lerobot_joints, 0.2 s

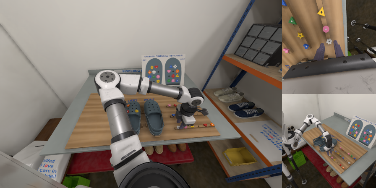R joints -49 107 92 127 78 78 -10, 607 -103 66, 0 -1 -100, -92 -39 0, 30. Torso joints 652. Base. Camera 250 26 571, 71 23 -66, 31 -95 0
{"j1.pos": -48.8, "j2.pos": 107.0, "j3.pos": 92.3, "j4.pos": 127.4, "j5.pos": 77.6, "j6.pos": 77.5, "j7.pos": -9.6, "grip.pos": 27, "t1.pos": 652.0, "forward.pos": 0.0, "left.pos": 0.0, "turn_left.pos": 0.0}

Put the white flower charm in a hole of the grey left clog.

{"j1.pos": -47.8, "j2.pos": 106.0, "j3.pos": 95.2, "j4.pos": 127.6, "j5.pos": 80.1, "j6.pos": 76.4, "j7.pos": -10.5, "grip.pos": 27, "t1.pos": 652.0, "forward.pos": 0.0, "left.pos": -0.2, "turn_left.pos": 0.0}
